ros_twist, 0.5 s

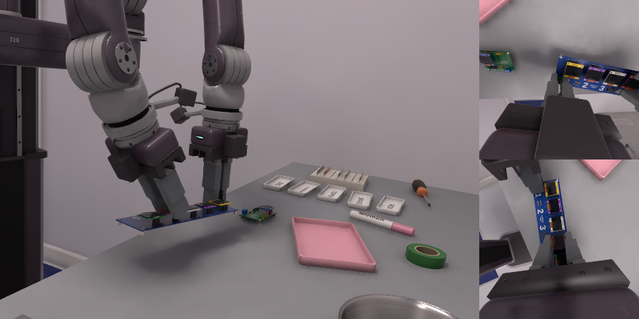R 445 -31 89, 10 49 -87, 99 -11 6, 26. L 431 98 72, 0 -1 -100, -11 -99 1, 9. Camera 839 -476 284, -53 83 -20, 83 55 9

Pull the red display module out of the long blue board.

right_twist: {linear: {x: 0.002, y: -0.007, z: 0.004}, angular: {x: 0.33, y: -0.04, z: 0.03}}
right_gripper: {position: 0.000}
left_twist: {linear: {x: 0.001, y: -0.002, z: 0.000}, angular: {x: 0.00, y: 0.00, z: 0.00}}
left_gripper: {position: 0.000}
